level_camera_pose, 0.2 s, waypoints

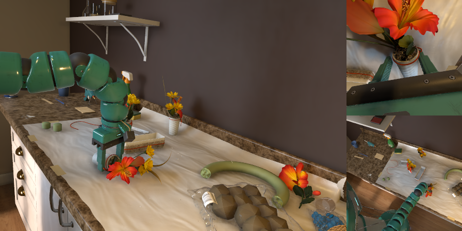R -160 358 749, -7 99 14, -57 8 -82, 60. Camera 380, 2 25 97, 100 -9 0
R460589437493599514443508418060

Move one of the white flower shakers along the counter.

R460589437493599515443508418035
